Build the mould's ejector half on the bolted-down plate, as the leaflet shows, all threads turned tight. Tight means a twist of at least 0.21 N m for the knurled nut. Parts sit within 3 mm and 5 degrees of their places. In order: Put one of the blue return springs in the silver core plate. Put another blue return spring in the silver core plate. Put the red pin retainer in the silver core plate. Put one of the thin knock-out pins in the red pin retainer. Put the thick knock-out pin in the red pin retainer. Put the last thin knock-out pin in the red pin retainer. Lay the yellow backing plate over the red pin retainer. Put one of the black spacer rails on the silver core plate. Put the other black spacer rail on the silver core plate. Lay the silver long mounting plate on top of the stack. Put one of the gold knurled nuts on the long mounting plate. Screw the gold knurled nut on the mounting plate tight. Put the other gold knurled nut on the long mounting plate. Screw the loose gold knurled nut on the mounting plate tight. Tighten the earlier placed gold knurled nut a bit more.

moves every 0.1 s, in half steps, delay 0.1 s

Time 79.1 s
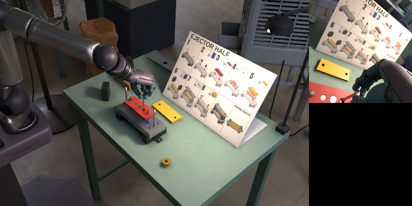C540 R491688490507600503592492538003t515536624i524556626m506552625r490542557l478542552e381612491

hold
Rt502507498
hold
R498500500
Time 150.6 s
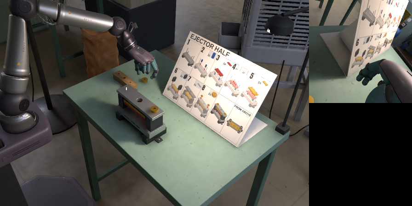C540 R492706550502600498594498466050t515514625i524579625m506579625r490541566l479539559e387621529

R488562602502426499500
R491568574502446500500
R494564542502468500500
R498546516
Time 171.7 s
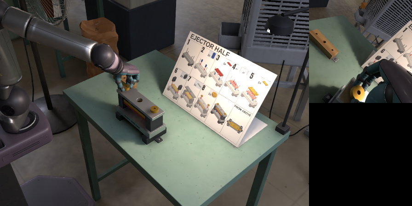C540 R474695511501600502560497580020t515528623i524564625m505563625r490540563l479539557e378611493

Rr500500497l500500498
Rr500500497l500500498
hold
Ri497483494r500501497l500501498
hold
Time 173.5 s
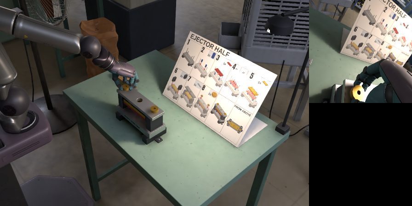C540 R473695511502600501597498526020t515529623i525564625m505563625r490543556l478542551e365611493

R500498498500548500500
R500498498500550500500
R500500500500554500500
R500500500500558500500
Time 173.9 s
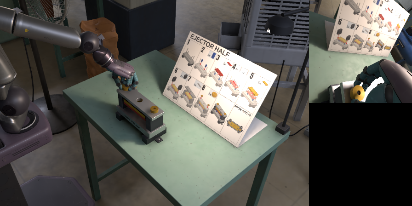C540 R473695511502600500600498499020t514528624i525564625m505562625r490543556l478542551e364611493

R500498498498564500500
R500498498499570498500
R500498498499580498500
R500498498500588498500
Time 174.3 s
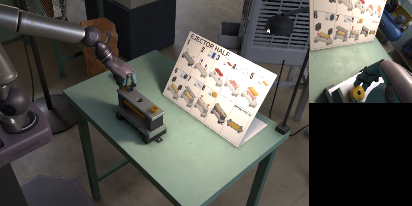C540 R473695511502600499594498465020t514528624i525563625m505562625r490543556l478542551e367611493

R500498498500592500500
R500498498500586500500e581508507
R500498498500560500500
Rt507527490
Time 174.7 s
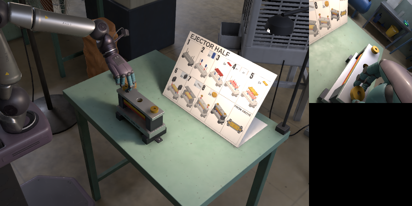C540 R473694511502600498566497425020t512528623i525563625m505563625r490543556l478542551e378611494

hold
R499498498500504500500t511528490
hold
hold
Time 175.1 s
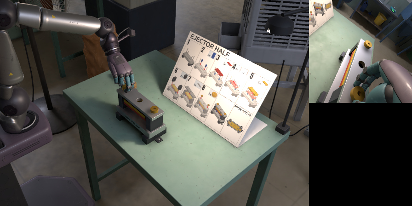C540 R474694511501600498554497416020t512528624i525563625m505562625r490543556l478542551e382612494

hold
R500498500500524500500t506530488i496483493
R502498500500548500500
R502500499500570500500
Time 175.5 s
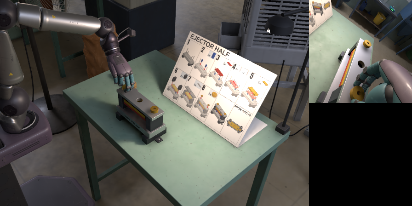C540 R473694510501600498552497415020t515528624i524563625m505561625r490543556l478542551e383612495

R502498499500582500500
R502498499500588500500
R502498499500590500500
R502498499500586500500t507531487i497482493
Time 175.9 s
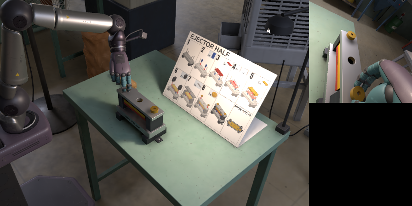C540 R473694510500600498512498401020t514527624i523563625m505561625r490543556l478542551e395615498

R502498499500578500500e565526511
R502498499500554500500
hold
Rt510531488
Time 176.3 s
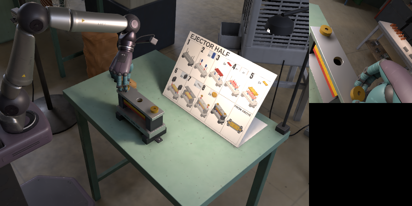C540 R473695510499600498468497405020t512528623i523563625m505562625r490543556l478542551e405619500

R500498498
hold
hold
hold
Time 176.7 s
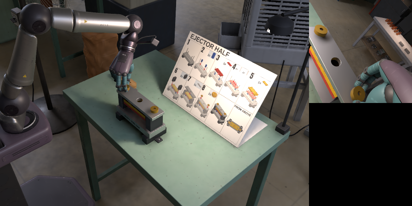C540 R473695510499600497464497407020t511528623i522563625m505562625r490543556l478542551e406619500

Rt512531488
hold
hold
R502498499500518500500
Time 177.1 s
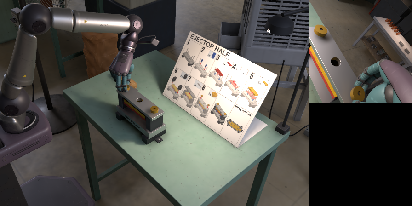C540 R473695511499600497464497407020t512528623i522563625m505562625r490543556l478542551e406619500

R502498499500544500500
R502498499500550500500
R502498499500536500500
hold
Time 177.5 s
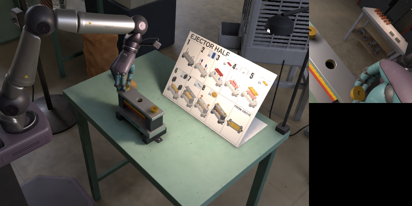C540 R473695511498600497447497415020t512528623i522563625m505562625r490543556l478542551e409621501

R502498499500508498500
Rt513531487m500485493
hold
hold
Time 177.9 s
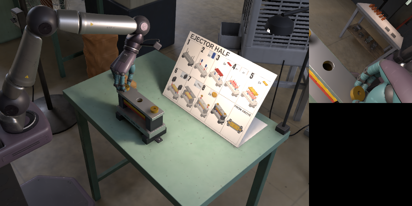C540 R473695511498600497442497418020t513528623i522563625m506562625r490543556l478542551e410622502

R503498497t511530489m500486494
Rt506515496i499491497m500493497
R503496497t500499500i500501500m499500500
Rt500498500i500502500m500502500
R503496497502496500500t501496500i500504500m500504500
R500498498502470500500t501490500i500511500m500512499r500498502l500499502
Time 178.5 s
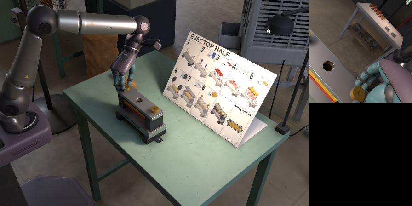C540 R474694511499600497442497418024t512526624i523566625m505565626r490543556l478542551e410622502

R499498498500442500500t502490500m500513499r500499504l500499503
R496500501500422500500t502494501i501507500r500497504l501498506
R496500501500418500500t501499501i501502500m501502500r500499506l500499504
R498500500500438500500r500500504e457482483
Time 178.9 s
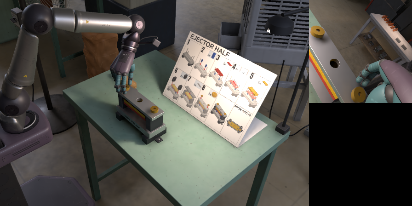C540 R474694510499600498464497407046t514516624i523576625m506578625r490541559l478540554e406619501

R498500500r500500504l500500502
Rm500499500
Rr500500502l501500502
hold
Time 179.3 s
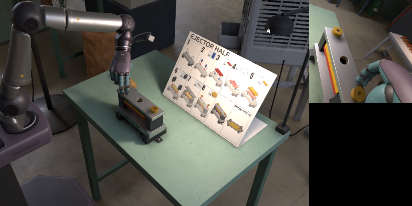C540 R474694511499600497490497400045t515517625i524577625m507577625r490540565l478539558e400617499

Rr500500501l500500501
Rt500513500i500488500m500489500l500500501
hold
Rt500513500i500487500m500488500
Rt501503499i500499500m500500499
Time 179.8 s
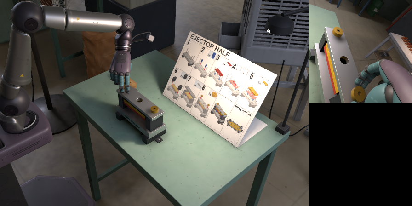C540 R474694511500600497491497400028t515525625i524567626m506568625r490540566l478539559e400617499

Rt502513496i499497498m500497498r500500498l500500499
Rt503526490i498491496m499492496r500500497l501500497
Rt503532487i498486495m499488495
Rm499488495r500500497l501501497
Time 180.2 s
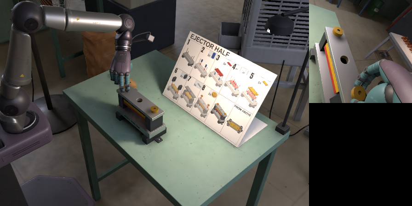C540 R474695511500600497491497400022t516529624i523564625m506566624r490540564l479539558e400617499

R497498495500512500500t502531487i498484495m500485494r500500497
R499498494500534500500r500500497l500500498
R499498496500556500500r500500497l500500498
R499498496500568500500t503532487l500500498
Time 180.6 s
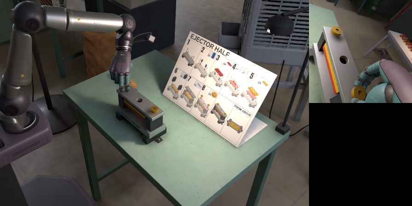C540 R474695511500600498485498401020t515529624i524563625m507565624r490540561l479540555e402618499

R497498497500560500500i498487495r500501497l500501498
R497498497500540500500
Rt510532487i498489496l500501498
Rt512532487m498484493r499501499
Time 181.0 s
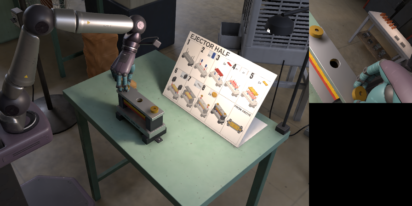C540 R474695510499600498454498411019t509529624i524560624m508566624r491541557l479541552e408621501

R494498499
hold
R494498499500504500500t511532486r500501499
R496498499500522500500
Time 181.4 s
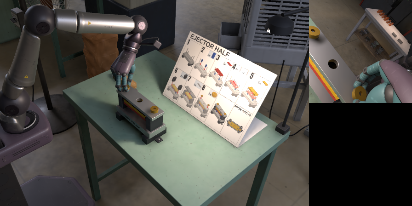C540 R474695510499600498451498413019t511529624i524561624m507566624r490542557l478541551e408621501

R496498499500540502500
R496498499500540502500
hold
hold
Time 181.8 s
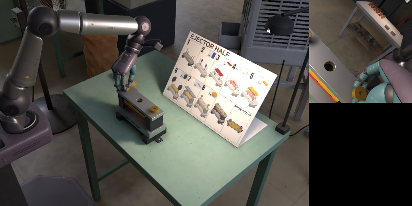C540 R474695510499600498439498421019t513530624i524561624m507566624r490542556l478541551e411622502

hold
hold
Rt510531487m498483493r500501500
hold
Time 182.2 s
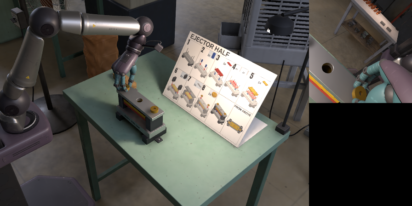C540 R474695510498600498435498424019t513530624i524561624m507566624r490542556l478541551e412623502

R494498499500510500500
R494498499500536500500
R496498499500554500500e521514517
R496498499500546500500
